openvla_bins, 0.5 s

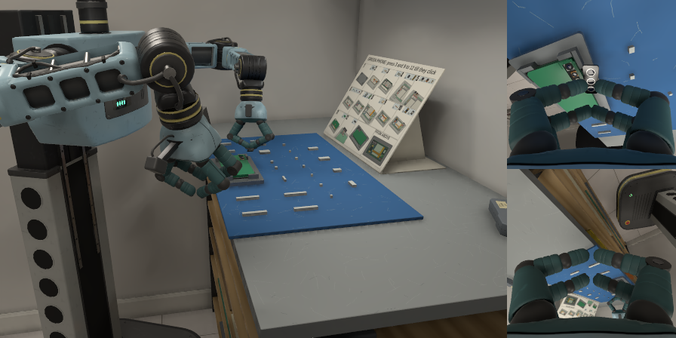R -77 35 688, 16 78 60, -91 -13 40, 4, tips 19 -10 109, 19 10 109, -19 9 109, -19 -10 109. L -9 -46 1175, -2 100 8, 99 3 -14, 6, tips 19 11 109, 19 -12 110, -19 -6 108, -19 6 108. Base. Camera 401, -1 -94 -33

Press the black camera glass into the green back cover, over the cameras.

128 128 128 128 128 128 9 128 128 128 128 128 128 128 128 128 128 128 128 117 141 130 127 85 113 0 128 128 128 128 128 128 128 128 128 128 128 128 128 128 128
